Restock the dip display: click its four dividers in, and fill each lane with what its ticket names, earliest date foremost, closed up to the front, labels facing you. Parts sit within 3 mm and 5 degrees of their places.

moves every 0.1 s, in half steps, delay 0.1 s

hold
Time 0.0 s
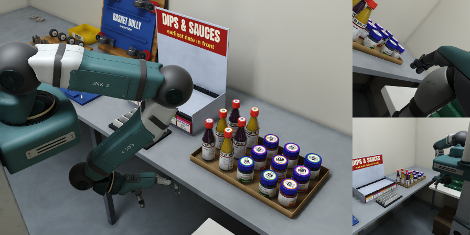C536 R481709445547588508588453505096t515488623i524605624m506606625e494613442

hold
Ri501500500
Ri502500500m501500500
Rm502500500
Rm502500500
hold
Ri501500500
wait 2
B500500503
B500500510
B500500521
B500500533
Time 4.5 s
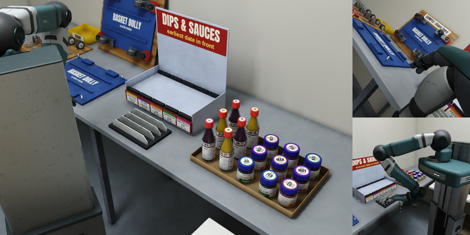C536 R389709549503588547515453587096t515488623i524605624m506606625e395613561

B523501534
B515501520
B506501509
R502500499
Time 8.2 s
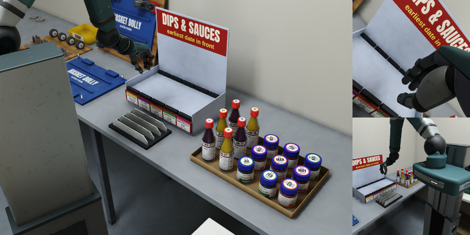C536 R463673575515598509566483573015t515531625i524562625m506562626e421542529

R500542500e501542502
R500536500e499538498
R500538500e499540498
R500542500e500542500
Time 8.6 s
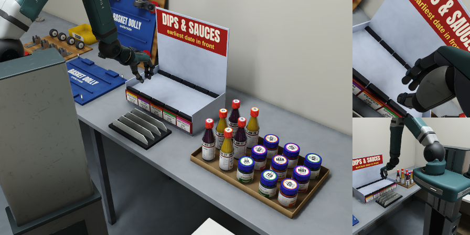C536 R463683575515598509566483573015t515531625i524562625m506562626e422551530

R500542500e500542500
R500540500e499540498
R500540500e499540498
R500540500e500542500
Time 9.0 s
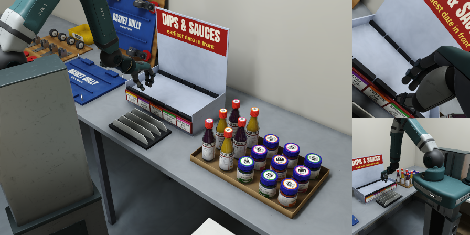C536 R463692575515598509566483573015t515531625i524562625m506562626e422560530

R500540500e500540500
R500540500e500540500
R500542500e500542500
R500542500e500542500
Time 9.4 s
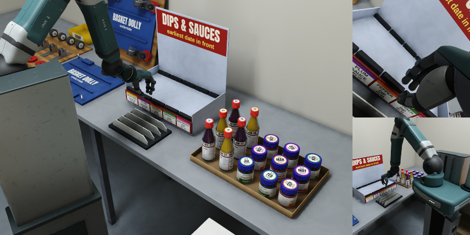C536 R463701575515598509566483573015t515531625i524562625m506562626e422569530

R500542500e500542500
R500540500e499540498
R500534500e495536496
R499526498e493528492
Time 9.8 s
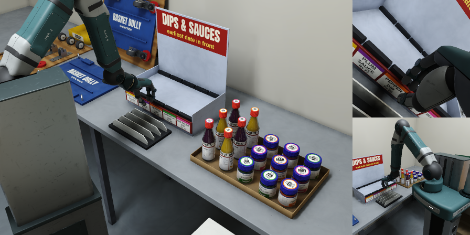C536 R463710575515598509566483573015t515531625i524562625m506562626e422578530

R499514498e495518496
R500506500
hold
hold
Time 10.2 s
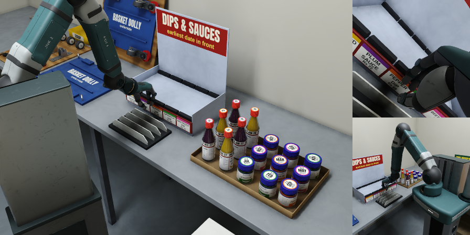C536 R463714575516598509566483573015t515531625i524562625m506562626e421582529

hold
R500534500
R500566500
R501570502
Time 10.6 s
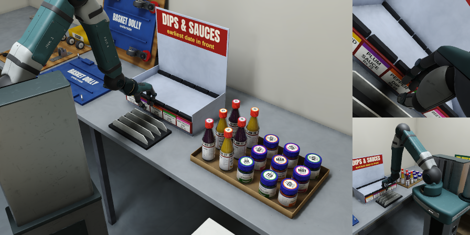C536 R463716575516598509566483573015t515532625i524562625m506562626e422584530

R501552502
R497528499
hold
hold
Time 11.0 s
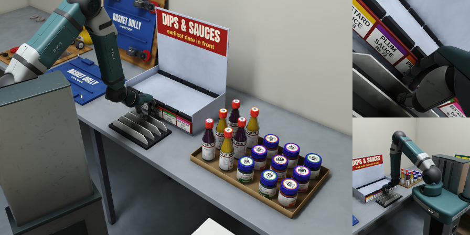C536 R463728575515598509566483573015t515532625i524562625m506562626e428594536

hold
Rt500505500i500496500m500495500
hold
Rt500505500i500496500m500494500
Rt500505500i500495500m500494500
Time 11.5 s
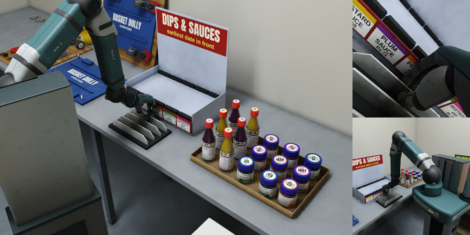C536 R463728575515598509566483573009t516535625i524559625m506558626e428594536

Rt500505500m500494500
Rt500505500i500495500
Rt500500499i500495500m500499499
Rt500505498i499499499m500497498
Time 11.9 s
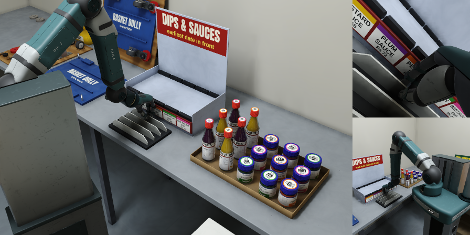C536 R463728575515598509566483573001t516538625i524554625m506553627e428594536

Rt500510496i499498498m500495497
Rt501514496i499498498m500494497
R500496500i499497499
R500474500t501511497
